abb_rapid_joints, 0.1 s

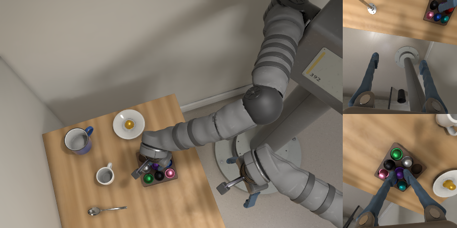R joints 106 -23 139 84 50 60 107, 593 -285 47, 2 0 -100, 20 -98 1, 23. L joints 96 14 -88 93 134 -114 87, 491 -24 229, 0 0 -100, -51 -86 0, 124. Camera 757 -86 1228, -27 -23 -94, -66 75 1
T_ROB_R: MoveAbsJ [106.4,-23.5,138.9,83.6,50.0,59.7,107.3], vmax, fine, tool0;
T_ROB_R: g_MoveTo 23.2;
T_ROB_L: MoveAbsJ [96.4,13.6,-88.1,93.0,133.9,-113.8,86.6], vmax, fine, tool0;
T_ROB_L: g_MoveTo 124.0;

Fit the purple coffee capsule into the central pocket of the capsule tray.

T_ROB_R: MoveAbsJ [106.1,-23.4,138.9,83.4,50.2,59.5,107.3], vmax, fine, tool0;
T_ROB_R: g_MoveTo 19.5;
